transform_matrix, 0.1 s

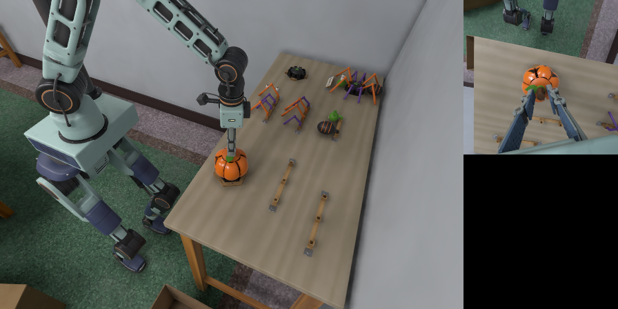R 483 147 945, 0 1 -100, -44 90 1, 30. Base. Camera 720 -367 1569, -27 59 -76, 90 43 1
matrix: -0.897 -0.443 0.004 0.483 -0.443 0.897 0.008 0.147 -0.007 0.005 -1.000 0.945; gripper: 0.030
base: 0.000 0.000 0.000

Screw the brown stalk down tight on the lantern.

matrix: -0.592 -0.806 0.003 0.484 -0.806 0.592 0.012 0.147 -0.011 0.004 -1.000 0.945
